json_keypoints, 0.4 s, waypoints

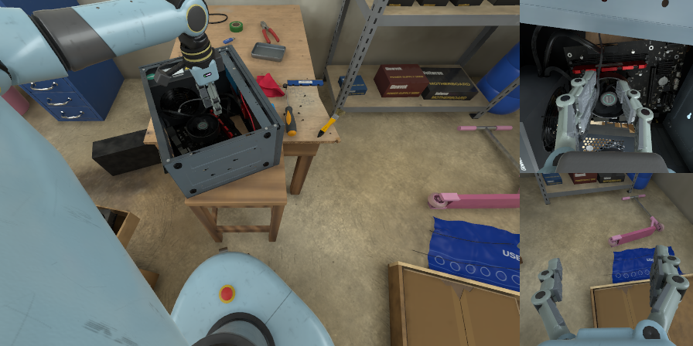R 526 -268 615, 83 21 -52, 36 -91 21, 104. L 369 460 557, 6 -2 -100, -30 -95 0, 28. Camera 127 47 979, 36 36 -86, 70 -71 0
{"right": {"points": [426.6, -293.6, 676.8, 503.8, -211.6, 602.1, 548.6, -324.4, 627.7]}, "left": {"points": [361.8, 462.2, 677.1, 361.9, 436.6, 557.4, 376.2, 482.8, 557.3]}}

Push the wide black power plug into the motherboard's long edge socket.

{"right": {"points": [426.6, -293.6, 676.8, 503.8, -211.7, 602.1, 548.6, -324.4, 627.6]}, "left": {"points": [347.9, 475.9, 680.7, 341.6, 445.6, 562.3, 356.3, 491.5, 559.6]}}
